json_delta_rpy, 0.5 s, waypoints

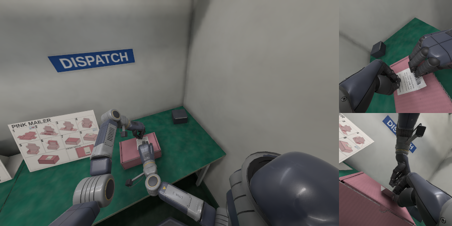R 520 -45 914, 74 -7 -67, 67 -2 74, 0, tips 14 42 124, 18 52 125, 4 53 124, -12 51 120, -28 51 109. L 593 -47 928, -1 4 -100, -12 99 4, 0, tips 14 -40 124, 22 -49 125, 4 -49 125, -12 -51 122, -27 -53 109. Base. Camera 112 -36 1515, 69 -31 -65, -41 -91 0

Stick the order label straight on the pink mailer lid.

{"right": {"position": {"x": -0.9, "y": 0.3, "z": 0.4}, "rotation": {"roll": 0.2, "pitch": 0.3, "yaw": 0.1}, "thumb": {"thumb_x": 2.1, "thumb_y": 15.1, "thumb_z": -6.0}, "index": {"index_x": 2.2, "index_y": -13.3, "index_z": -6.0}, "middle": {"middle_x": 0.6, "middle_y": -5.6, "middle_z": -2.7}, "ring": {"ring_x": 0.0, "ring_y": 1.0, "ring_z": 0.0}}, "left": {"position": {"x": -0.3, "y": 1.3, "z": -30.3}, "rotation": {"roll": -0.3, "pitch": -0.1, "yaw": 0.1}, "thumb": {"thumb_x": 0.1, "thumb_y": -3.3, "thumb_z": -1.5}, "index": {"index_x": 0.2, "index_y": -1.1, "index_z": -0.1}, "middle": {"middle_x": -0.2, "middle_y": -0.4, "middle_z": -0.8}, "ring": {"ring_x": 0.0, "ring_y": -0.7, "ring_z": -0.1}, "little": {"little_x": 0.0, "little_y": -0.7, "little_z": 0.0}}}
